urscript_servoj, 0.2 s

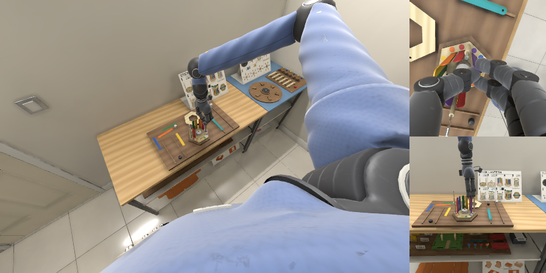R joints 96 37 -119 106 -70 -3 -51, 705 -240 180, -2 -9 -100, -88 -47 6, 0, tips 0 -7 175, 15 5 178, -15 4 177. Torso joints 870. Base. Head -20 55. Camera 125 -31 895, 53 -19 -82, -34 -94 0
servoj([1.6792, 0.6446, -2.0837, 1.8534, -1.2130, -0.0558, -0.8841])
rq_move(255)
set_thumb([0.000, -0.007, 0.175])
set_index([0.015, 0.005, 0.178])
set_middle([-0.015, 0.004, 0.177])
set_torso([0.870])
set_base([0.000, 0.000, 0.0000])
set_head([-0.3465, 0.9622])

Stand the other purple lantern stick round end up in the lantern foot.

servoj([1.6744, 0.6316, -2.0802, 1.8396, -1.2210, -0.0572, -0.8478])
set_thumb([0.000, 0.001, 0.172])
set_index([0.015, -0.003, 0.175])
set_middle([-0.015, -0.001, 0.174])
set_base([0.000, 0.000, 0.0002])
set_head([-0.3438, 0.9615])
